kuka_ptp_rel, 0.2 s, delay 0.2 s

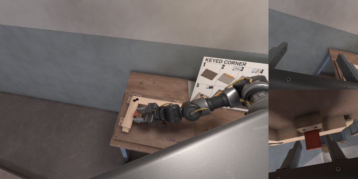R joints 41 52 -102 116 12 -22 47, 405 -143 73, 48 66 -57, -81 59 0, 52. L joints 0 55 36 127 -63 5 -96, 483 390 427, 77 -59 -25, -59 -80 9, 110. Torso joints 875. Base. Head -20 54. Camera 119 -24 741, 55 -20 -81, -33 -94 0

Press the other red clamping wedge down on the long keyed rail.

R: PTP_REL {A1 2.40, A2 6.82, A3 0.39, A4 2.21, A5 -3.45, A6 2.44, A7 -3.70}
L: PTP_REL {A1 0.13, A2 0.06, A3 -0.16, A4 0.13, A5 0.03, A6 -0.14, A7 0.15}
